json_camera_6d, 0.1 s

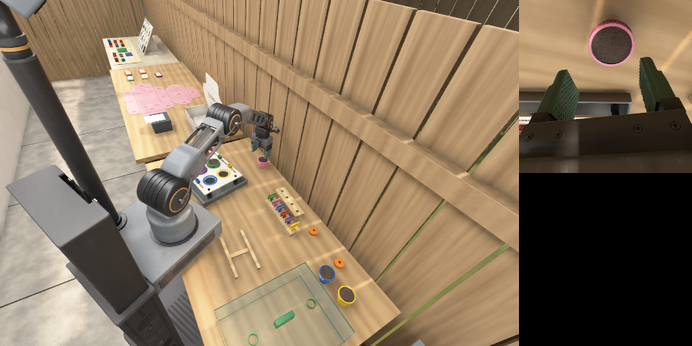R 7 -109 1289, -7 74 67, 79 45 -42, 72. Base. Camera 1691, 6 -74 -67
{"arm": {"position": [0.007, -0.109, 1.289], "rotation": [0.614, -0.500, 0.611, 0.786, 0.453, -0.420], "gripper": 0.072}, "base": [0.000, 0.000, 0.000]}

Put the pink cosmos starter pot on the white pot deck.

{"arm": {"position": [0.021, -0.102, 1.295], "rotation": [0.621, -0.502, 0.602, 0.781, 0.455, -0.427], "gripper": 0.072}, "base": [0.000, 0.000, 0.000]}
